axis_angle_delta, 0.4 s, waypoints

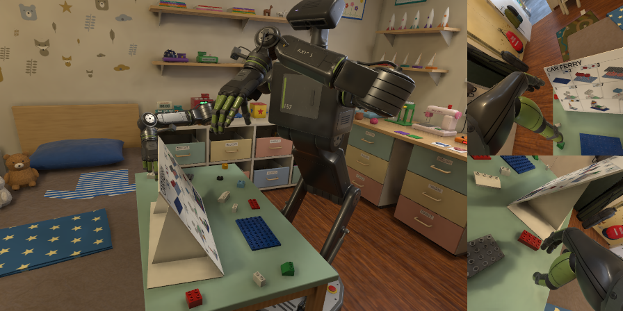R 474 -383 72, 0 0 -100, 35 94 0, 48, tips 15 15 124, 24 78 125, 6 78 125, -10 40 66, -21 39 59. L 495 61 380, 0 0 -100, -100 0 0, 96, tips 15 12 123, 21 -106 124, 4 -106 125, -13 -107 122, -28 -104 102. Base. Camera 977 558 553, -66 -67 -35, -72 69 4

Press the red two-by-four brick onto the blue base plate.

right position: 0.2 1.1 0.1; rotation: 0.13 0.06 0.99 0.5; gripper: 4.8; thumb: 0.0 0.0 0.0; index: 0.0 0.0 0.0; middle: 0.0 0.0 0.0; ring: 0.0 0.0 0.0; little: 0.0 0.0 0.0
base: 0.0 0.0 0.0
